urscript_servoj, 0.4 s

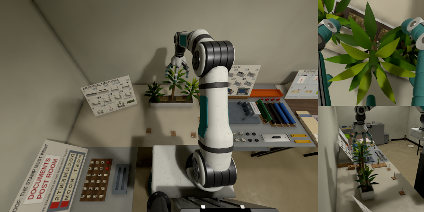R joints -5 43 73 -2 65 -54, 709 51 420, -1 -3 -100, 50 87 -3, 141, tips 0 -79 147, 75 -24 147, 46 63 147, -46 64 147, -75 -24 147. Torso joints 866. Base. Head 0 57. Camera 13 187 1048, 54 0 -84, 0 -100 0
servoj([-0.0875, 0.7539, 1.2676, -0.0297, 1.1313, -0.9503])
rq_move(27)
set_thumb([0.000, -0.079, 0.147])
set_index([0.075, -0.024, 0.147])
set_middle([0.046, 0.063, 0.147])
set_ring([-0.046, 0.064, 0.147])
set_little([-0.075, -0.024, 0.147])
set_torso([0.866])
set_base([0.000, 0.000, 0.0000])
set_head([-0.0008, 1.0004])

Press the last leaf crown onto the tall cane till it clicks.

servoj([-0.0838, 0.7160, 1.2497, -0.0289, 1.1868, -0.9557])
rq_move(31)
set_thumb([0.000, -0.076, 0.147])
set_index([0.072, -0.024, 0.147])
set_middle([0.045, 0.061, 0.147])
set_ring([-0.045, 0.062, 0.147])
set_little([-0.072, -0.023, 0.147])
set_base([0.000, 0.000, 0.0005])
